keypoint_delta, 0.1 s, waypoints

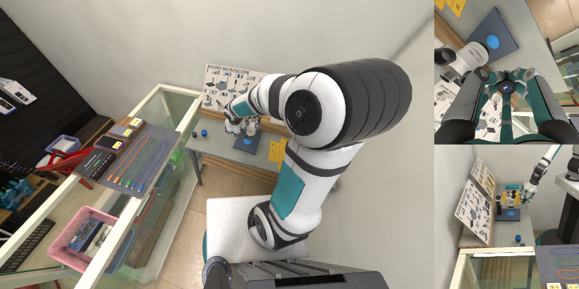R 106 626 533, 15 92 36, -94 2 34, 25, tips 0 -19 146, 19 -6 146, 12 17 146, -13 17 146, -19 -7 146. Base. Camera 847, 0 82 57, 100 0 0

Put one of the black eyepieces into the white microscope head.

R533471485497488525521495504t500520488i472509481m484477482r517476481l527509482
